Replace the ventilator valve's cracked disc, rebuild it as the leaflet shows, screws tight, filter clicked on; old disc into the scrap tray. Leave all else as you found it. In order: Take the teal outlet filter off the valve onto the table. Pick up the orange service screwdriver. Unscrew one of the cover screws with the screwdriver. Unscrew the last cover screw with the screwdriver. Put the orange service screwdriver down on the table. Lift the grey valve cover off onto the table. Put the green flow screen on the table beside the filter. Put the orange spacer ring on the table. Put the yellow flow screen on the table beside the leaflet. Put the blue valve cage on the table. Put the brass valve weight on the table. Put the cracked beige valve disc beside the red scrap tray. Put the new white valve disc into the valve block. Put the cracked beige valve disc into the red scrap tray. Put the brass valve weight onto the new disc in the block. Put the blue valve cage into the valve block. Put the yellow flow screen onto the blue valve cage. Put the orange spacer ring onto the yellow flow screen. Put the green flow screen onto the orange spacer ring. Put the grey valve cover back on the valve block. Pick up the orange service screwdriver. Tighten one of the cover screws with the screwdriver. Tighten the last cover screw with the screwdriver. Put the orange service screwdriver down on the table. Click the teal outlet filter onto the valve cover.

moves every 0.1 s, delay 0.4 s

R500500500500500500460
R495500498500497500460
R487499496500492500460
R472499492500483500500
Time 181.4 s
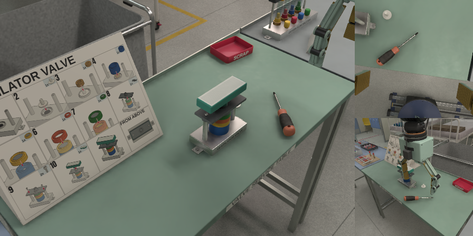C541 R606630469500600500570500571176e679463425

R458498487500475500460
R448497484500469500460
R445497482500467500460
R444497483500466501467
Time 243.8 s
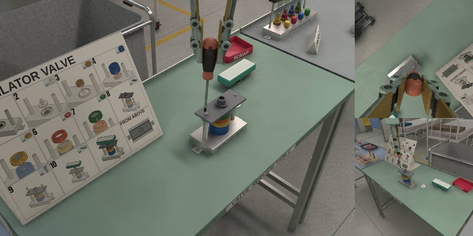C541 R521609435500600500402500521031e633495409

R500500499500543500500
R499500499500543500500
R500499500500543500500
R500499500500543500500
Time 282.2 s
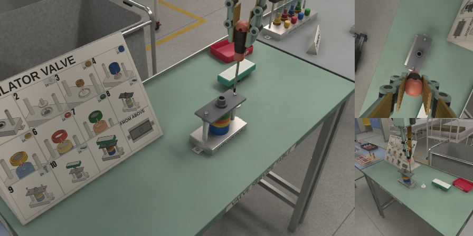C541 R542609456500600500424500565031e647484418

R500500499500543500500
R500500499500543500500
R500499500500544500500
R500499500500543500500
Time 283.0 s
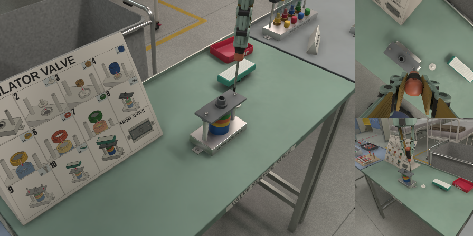C541 R542609455500600500537500593031e647484418

R500500499500543500500
R500500499500543501500
R500500500500543501500
R500499500500543500500
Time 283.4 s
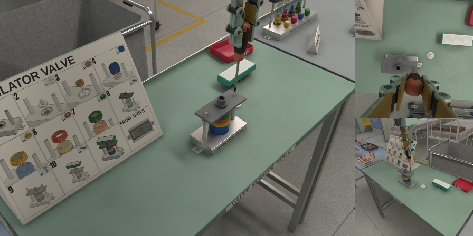C541 R542609455500600500584500554031e646484418

R499499500499543500500
R499500500500543500500
R500500500500543500500
R500500499500542500500
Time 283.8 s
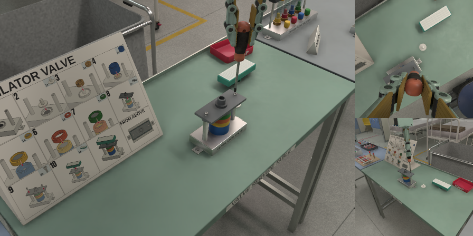C541 R542609455500600500600500495031e647484418

R500503500500529500500
R500507500
R500507500500489500500
R500504499500470500500
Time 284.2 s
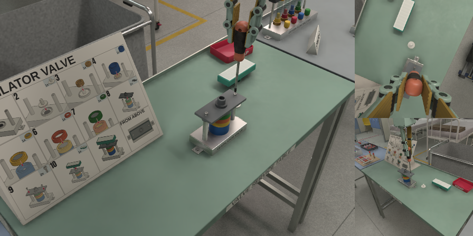C541 R542609455500600500578500438031e646484418

R500503499500459500500
R500503499500456500500
R501503500500456500500
R501503500500456500500
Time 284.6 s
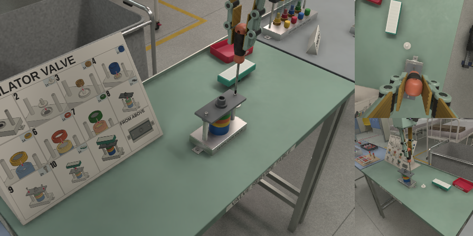C541 R542611455500600500583500445031e646484418

R501503500500456500500
R500503500500456499500
R500503500500456500500
R500503500500456500500
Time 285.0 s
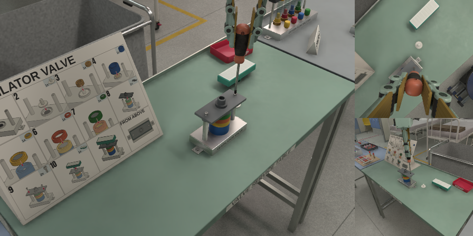C541 R542611455499600500600501503031e647484418

R501503500500456500500
R500503500501456500500
R501503500501455500500
R500503500500456500500
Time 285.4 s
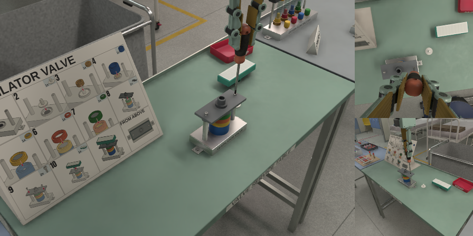C541 R543611455500600500579501561031e647484418

R500503501500456500500
R500503501500456500500
R500503501500456500500
R500503501500456500500
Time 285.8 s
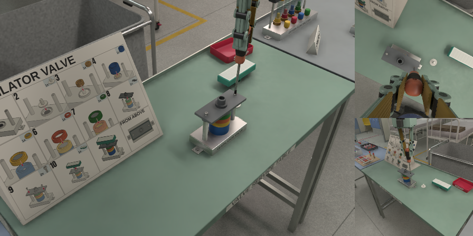C541 R543611455500600500529500596031e647484418

R500503501500456500500
R500503500501456500500
R499503501501456500500
R499503501500455500500
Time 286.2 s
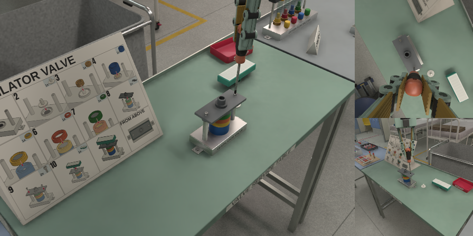C541 R543611455500600500468500595031e647484418

R500503501500456500500
R499503501500456500500
R499503500501456500500
R499503501500456500500
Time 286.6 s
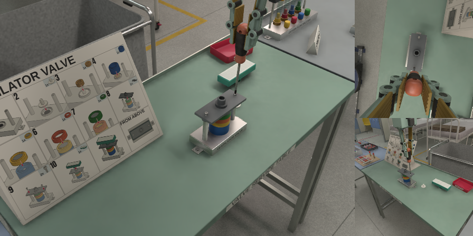C541 R543611455500600500419500558031e647484418

R499503501500456500500
R499503501500456500500
R499503500500456500500
R499503500501456500500
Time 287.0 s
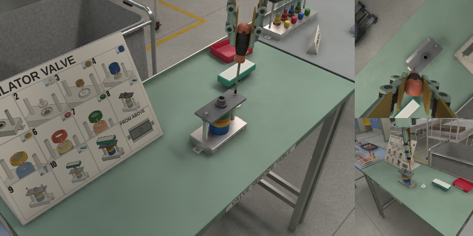C541 R543611456500600500400500500031e647484418

R499503500500456500500
R499503500500466500500
R499503500500483500500
R500503500
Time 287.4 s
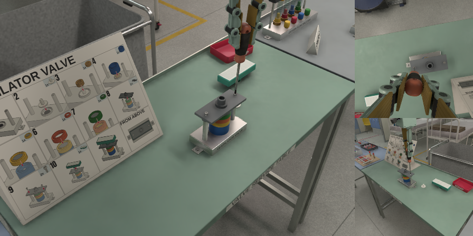C541 R543611456500600500418500442031e647484419

hold
hold
R500500500
R500496500
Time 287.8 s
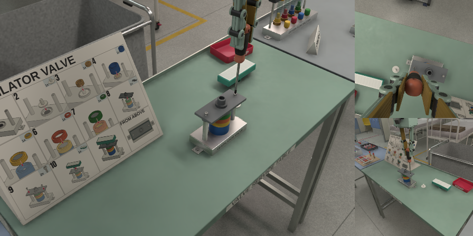C541 R542611456500600500440500420031e646484419

R500494500500510500500
R499495500500527500500
R500499500500540500500
R500500500500543500500
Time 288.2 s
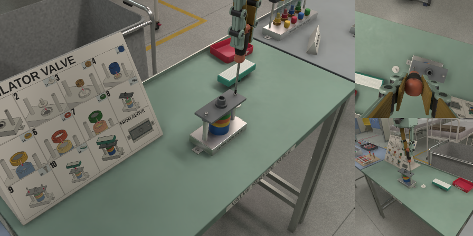C541 R542610456500600500440500420031e647484418

R500500500500543500500
R500499500500543500500
R500500499500543500500
R500499499500543500500
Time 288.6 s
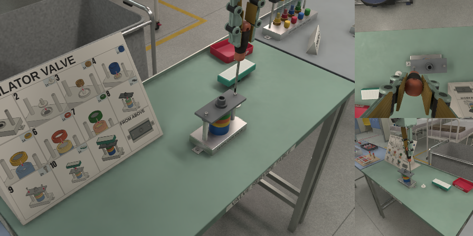C541 R542609456500600500409500458031e647484418

R500500500500543500500
R500500500500543500500
R500500500500543500500
R500500499500543500500
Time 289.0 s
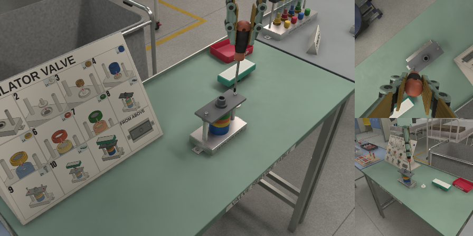C541 R542609456500600500402500518031e647484418

R500500500500543500500
R500500500500543500500
R500499500500543500500
R499500500500543500500
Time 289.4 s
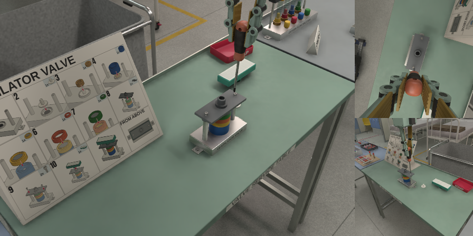C541 R542609456500600500431500572031e647484418

R500500500500543500500
R500500500499543500500
R500499499499543500500
R500499500500543500500
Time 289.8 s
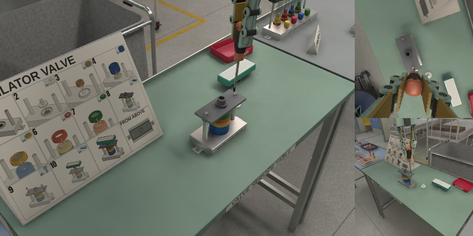C541 R542609456500600500486500599031e647484418

R500500500500543500500
R500500500500543500500
R500500499500543500500
R500500499500543500500
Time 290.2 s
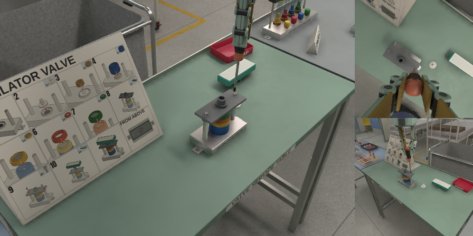C541 R542609455500600500546500589031e647484418

R500500500500543500500
R500500500500543500500
R500500500500543500500
R500499500500543500500
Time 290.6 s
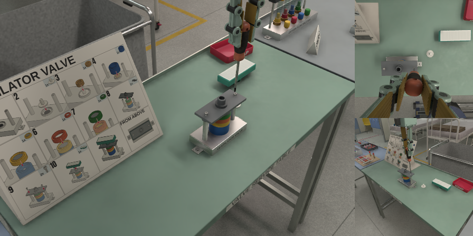C541 R542609455500600500589500545031e647484418

R500499500500543500500
R500500500500543500500
R500500499500543500500
R500502499500535500500
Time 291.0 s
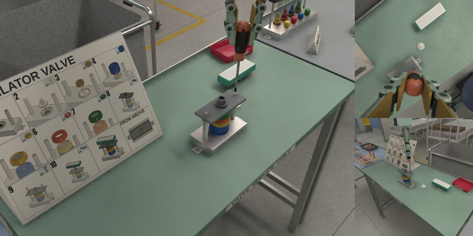C541 R542609455500600500599500485031e647484418

R500506500500519500500
R500508500500497500500
R500505500500476500500
R500503499500462500500
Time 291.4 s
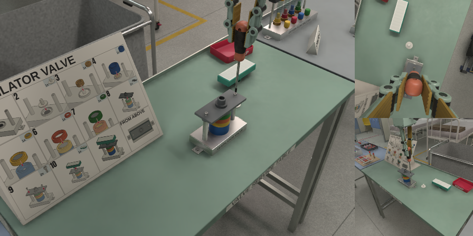C541 R542609455500600500574500433031e647484418

R500503499500457500500
R500503499500456500500
R500503500500456500500
R500503500500456500500
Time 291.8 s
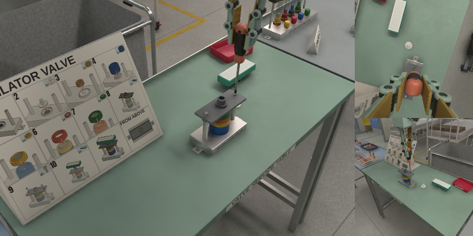C541 R542611455500600500588500453031e646484418

R500503500500456500500
R500503500500456500500
R500503500500456500500
R500503500500456500500
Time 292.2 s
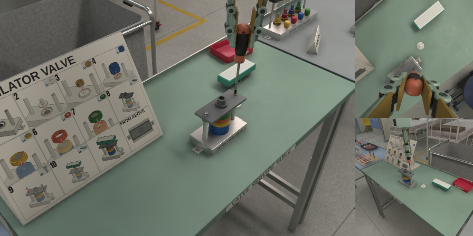C541 R542611455500600500599500513031e646484418

R501503500500456500500
R501503500500456500500
R500503500500456499500
R500503500500456500500
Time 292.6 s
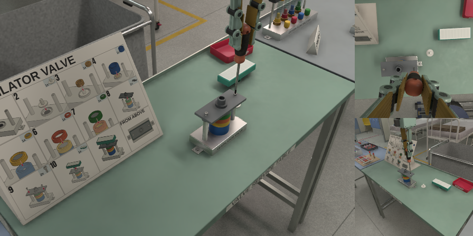C541 R543611455500600500573500568031e647484418

R500503500500456500500
R500503501500456500500
R500503501500456500500
R500503501500456500500
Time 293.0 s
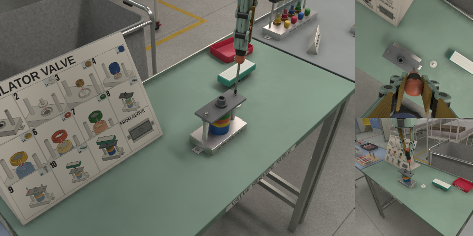C541 R543611455500600500520500598031e647484418

R500503501500455500500
R500503501500455500500
R500503501500456500500
R500503501500456500500
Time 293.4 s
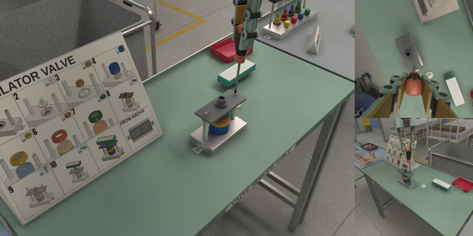C541 R543611455500600500460500591031e647484418

R499503501501456500500
R499503500501456500500
R499503501501456500500
R499503501500456500500
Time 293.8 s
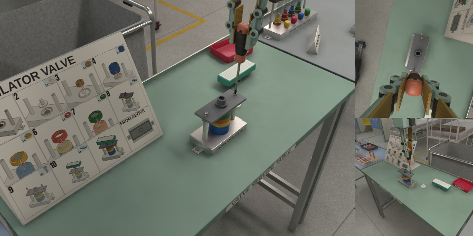C541 R543611456499600499414500550031e647484419

R499503501500456500500
R499503500501456500500
R499503500501456500500
R499503501500456500500
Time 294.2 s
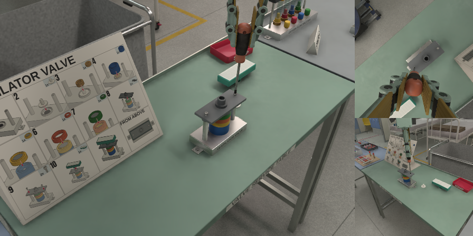C541 R543611456500600500400500490031e647484419

R499503501500461500500
R499503500500476500500
hold
hold
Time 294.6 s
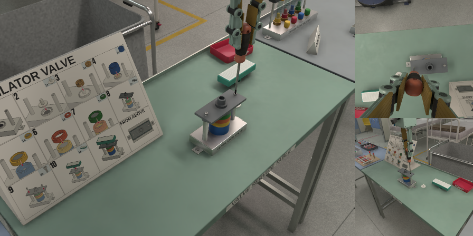C541 R542611456500600500425500434031e646484419

hold
R501498500
R500495500500502501500
R500494500500517500500
